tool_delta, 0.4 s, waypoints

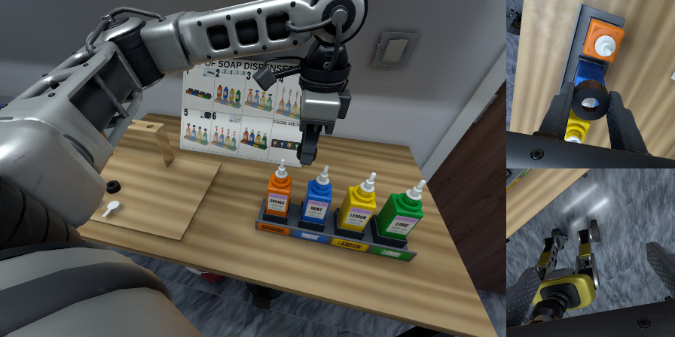R 331 25 5, 0 100 0, 80 0 -60, 110. L 98 246 321, -1 100 0, 17 0 99, 34. Base. Head 37 42. Camera 469, 0 67 74, 100 0 0

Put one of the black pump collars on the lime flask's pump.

R500500500500500500500 L350496502500500463488 B500500500 E499499
